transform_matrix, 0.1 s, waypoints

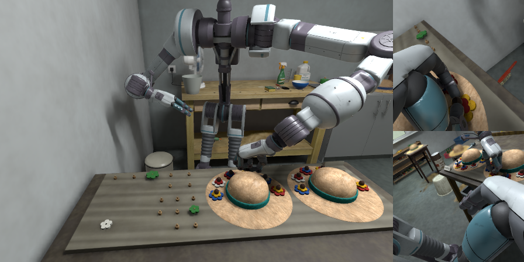R 222 -175 202, -69 37 -62, 51 86 -4, 119, tips 21 -14 152, 30 130 154, 6 130 155. L 462 213 41, -13 -5 -99, -15 99 -4, 2, tips 23 -41 133, 27 -72 135, 9 -55 79. Base. Camera 1189 247 541, -86 -30 -41, -32 95 -1
right matrix: -0.518 0.506 -0.690 0.222 0.345 0.861 0.373 -0.175 0.783 -0.045 -0.620 0.202; gripper: 0.119; thumb: 0.021 -0.014 0.152; index: 0.030 0.130 0.154; middle: 0.006 0.130 0.155
left matrix: -0.981 -0.150 -0.127 0.462 -0.144 0.988 -0.055 0.213 0.133 -0.036 -0.990 0.041; gripper: 0.002; thumb: 0.023 -0.041 0.133; index: 0.027 -0.072 0.135; middle: 0.009 -0.055 0.079
base: 0.000 0.000 0.000

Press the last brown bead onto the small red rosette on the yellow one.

right matrix: -0.518 0.506 -0.690 0.223 0.344 0.861 0.373 -0.175 0.783 -0.045 -0.620 0.202
left matrix: -0.979 -0.161 -0.127 0.462 -0.155 0.986 -0.057 0.214 0.134 -0.036 -0.990 0.039; gripper: 0.001; thumb: 0.027 -0.053 0.128; index: 0.029 -0.061 0.130; middle: 0.009 -0.055 0.078
base: 0.001 0.000 0.000
